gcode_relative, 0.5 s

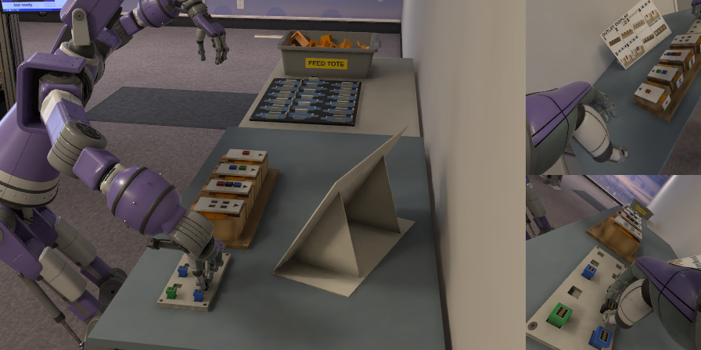R 400 -501 33, 2 10 -99, 25 96 10, 15, tips 15 32 125, 24 62 126, 7 62 125, -10 40 66. L 425 358 317, 0 0 -100, -77 64 0, 48, tips 15 -15 125, 24 -78 125, 6 -79 125, -10 -40 67. Base. Camera 441 -1828 843, 6 92 -39, 100 -7 0

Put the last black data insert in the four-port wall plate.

T1 G91 G1 X0.1 Y0.0 Z21.3 A0.0 B0.0 C0.0 S0.0
T1 M100 (thumb) 0.9 11.3 -3.6
T1 M100 (index) -0.6 -4.9 -1.4
T1 M100 (middle) -1.0 -4.1 -1.4
T1 M100 (ring) 0.0 0.0 -3.1
